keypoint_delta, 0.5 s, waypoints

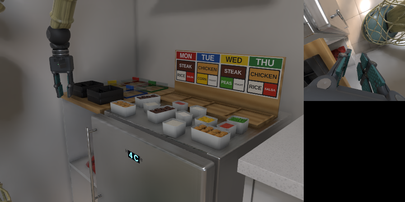R -360 240 986, 0 100 1, -100 0 -7, 28. Base. Camera 315, 0 27 96, 100 1 0

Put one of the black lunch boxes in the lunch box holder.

R503502501499499500499499500 B601492412
